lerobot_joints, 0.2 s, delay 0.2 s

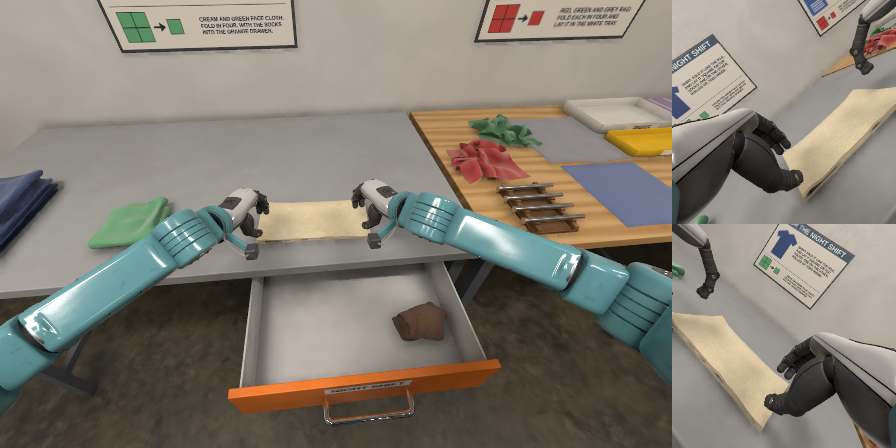R joints 59 37 -66 98 15 -45 59, 619 -115 895, 36 20 -91, 89 22 40, 36, tips 15 21 125, 21 72 125, 4 72 125. L joints 52 34 -57 99 13 -48 53, 618 113 895, 37 -19 -91, -89 20 -41, 36, tips 15 -22 124, 21 -72 125, 4 -73 125. Torso joints 291. Base. Head -6 46. Camera 155 -8 1347, 69 -7 -72, -10 -99 0
{"right_j1.pos": 58.6, "right_j2.pos": 37.1, "right_j3.pos": -66.3, "right_j4.pos": 97.9, "right_j5.pos": 15.4, "right_j6.pos": -45.1, "right_j7.pos": 59.5, "right_grip.pos": 38, "right_thumb_x.pos": 15.1, "right_thumb_y.pos": 21.2, "right_thumb_z.pos": 124.8, "right_index_x.pos": 21.1, "right_index_y.pos": 72.3, "right_index_z.pos": 125.1, "right_middle_x.pos": 3.9, "right_middle_y.pos": 72.3, "right_middle_z.pos": 125.2, "left_j1.pos": 51.9, "left_j2.pos": 33.7, "left_j3.pos": -57.3, "left_j4.pos": 98.6, "left_j5.pos": 13.4, "left_j6.pos": -48.3, "left_j7.pos": 53.3, "left_grip.pos": 38, "left_thumb_x.pos": 15.0, "left_thumb_y.pos": -21.6, "left_thumb_z.pos": 124.4, "left_index_x.pos": 20.8, "left_index_y.pos": -72.5, "left_index_z.pos": 125.1, "left_middle_x.pos": 4.4, "left_middle_y.pos": -72.9, "left_middle_z.pos": 125.3, "t1.pos": 290.8, "forward.pos": 0.0, "left.pos": 0.0, "turn_left.pos": 0.0, "pan.pos": -5.8, "tilt.pos": 45.8}

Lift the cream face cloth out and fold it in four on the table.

{"right_j1.pos": 70.1, "right_j2.pos": 34.1, "right_j3.pos": -72.3, "right_j4.pos": 84.4, "right_j5.pos": 45.2, "right_j6.pos": -42.4, "right_j7.pos": 45.7, "right_grip.pos": 38, "right_thumb_x.pos": 14.8, "right_thumb_y.pos": 20.5, "right_thumb_z.pos": 124.7, "right_index_x.pos": 20.6, "right_index_y.pos": 72.8, "right_index_z.pos": 125.0, "right_middle_x.pos": 4.3, "right_middle_y.pos": 73.0, "right_middle_z.pos": 125.1, "left_j1.pos": 61.9, "left_j2.pos": 31.3, "left_j3.pos": -60.6, "left_j4.pos": 88.0, "left_j5.pos": 39.0, "left_j6.pos": -49.9, "left_j7.pos": 42.1, "left_grip.pos": 38, "left_thumb_x.pos": 14.9, "left_thumb_y.pos": -21.6, "left_thumb_z.pos": 124.4, "left_index_x.pos": 21.1, "left_index_y.pos": -72.8, "left_index_z.pos": 125.6, "left_middle_x.pos": 4.4, "left_middle_y.pos": -72.8, "left_middle_z.pos": 125.3, "t1.pos": 290.4, "forward.pos": 0.0, "left.pos": 0.1, "turn_left.pos": 0.0, "pan.pos": -5.9, "tilt.pos": 45.9}
